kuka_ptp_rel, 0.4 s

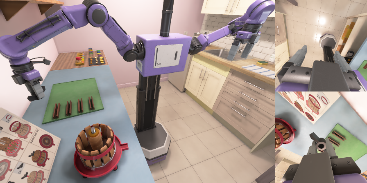R joints 156 32 -74 78 38 -77 -18, 225 -738 1127, -1 0 -100, -68 -73 0, 31. L joints 152 61 60 114 -7 -130 96, 393 259 1265, 0 0 -100, 0 -100 0, 94. Torso joints 829. Base. Camera 823 -466 1468, -78 29 -56, 34 94 2

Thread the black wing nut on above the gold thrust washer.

R: PTP_REL {A1 -0.52, A2 0.03, A3 0.50, A4 -0.32, A5 0.03, A6 -0.11, A7 0.50}
R: GRIP(21.4)
L: PTP_REL {A1 -0.74, A2 -0.43, A3 0.07, A4 -0.70, A5 -0.46, A6 0.31, A7 -0.58}
SET_base({forward 20.6, left 0.0, turn_left 0.00})
